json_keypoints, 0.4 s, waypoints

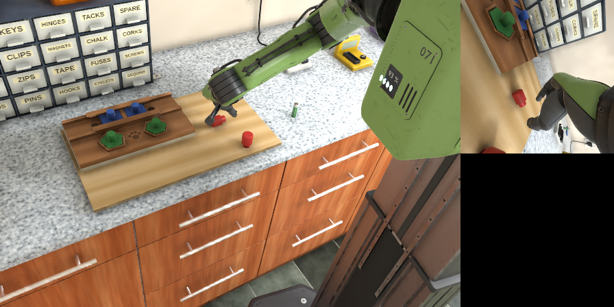R 187 -477 990, -53 -18 -83, 38 -93 -4, 27, tips 15 18 125, 15 76 125, 6 44 74, -10 40 66. Base. Camera 517 351 1722, -28 -64 -71, -94 32 8
{"arm": {"points": [250.7, -455.6, 1089.0, 178.0, -455.7, 990.7, 195.7, -499.1, 988.8], "thumb": [15.3, 17.9, 124.7], "index": [15.4, 75.8, 125.3], "middle": [6.1, 43.6, 74.0], "ring": [-10.3, 39.9, 66.2]}, "base": [0.0, 0.0, 0.000]}

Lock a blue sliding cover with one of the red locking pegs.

{"arm": {"points": [247.5, -455.7, 1088.2, 175.2, -456.5, 989.6, 193.4, -499.7, 987.8], "thumb": [15.3, 17.7, 124.7], "index": [15.3, 75.7, 125.9], "middle": [6.1, 43.6, 74.2], "ring": [-10.3, 39.9, 66.3]}, "base": [0.0, 0.0, 0.034]}
